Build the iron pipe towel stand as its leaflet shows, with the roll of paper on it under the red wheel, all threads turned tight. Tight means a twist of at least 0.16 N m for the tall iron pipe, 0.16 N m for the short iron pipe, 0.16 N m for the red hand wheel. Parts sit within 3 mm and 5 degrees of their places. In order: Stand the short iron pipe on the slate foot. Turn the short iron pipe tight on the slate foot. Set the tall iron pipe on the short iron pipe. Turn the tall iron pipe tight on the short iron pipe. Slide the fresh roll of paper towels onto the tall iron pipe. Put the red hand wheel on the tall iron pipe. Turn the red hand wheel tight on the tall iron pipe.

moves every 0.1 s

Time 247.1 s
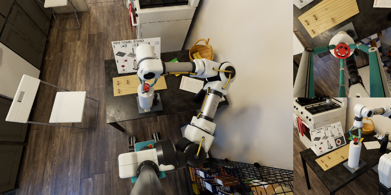C568 R499680340500600499562500421052t500468699i529516699m472517699e588627329

R499499498500573499500i485493497
R499498499500574500500i485494497m513492497e505484492
R499498498500575500500
R499498498500575500500e504480490
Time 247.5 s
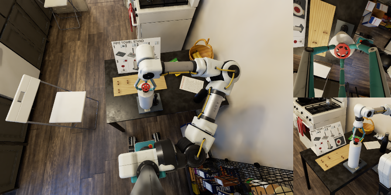C568 R499681341500600499484499401051t500468699i528516699m472516699e589621327

R499499498500575499500
R499499499500575499500e502480490
R499499499500575500500
R499498499500575500500e503481489
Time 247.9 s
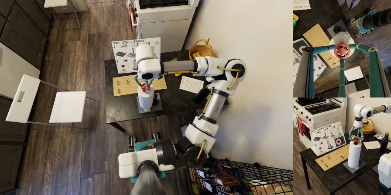C568 R499681341500600499415500447051t500468699i528515699m472516699e589615324

R499499498500575500500
R499499498500575500500e500479488
R498499499500575499500
R499499499500575499500e499478487
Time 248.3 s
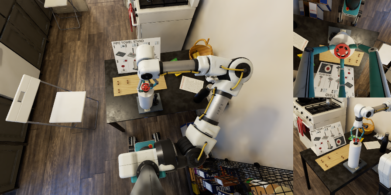C568 R499681341500600500404500528051t500468699i528516699m472516699e588608321

R499499499500575500500
R499499499500575500500e499478486
R499499499500575500500i485495497
R499499499500575500500e495476484
